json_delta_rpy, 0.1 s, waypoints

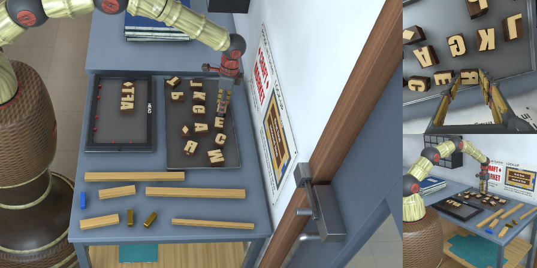R 812 47 38, 0 -1 -100, 22 98 -1, 49. Base. Camera 573 -1047 1197, 10 63 -77, 99 -5 9

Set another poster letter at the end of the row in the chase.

{"arm": {"position": {"x": -9.8, "y": -1.4, "z": 45.0}, "rotation": {"roll": 0.4, "pitch": -0.1, "yaw": -0.6}, "grip": 0.30}, "base": {"forward": 0.1, "left": 0.3, "turn_left": 0.0}}
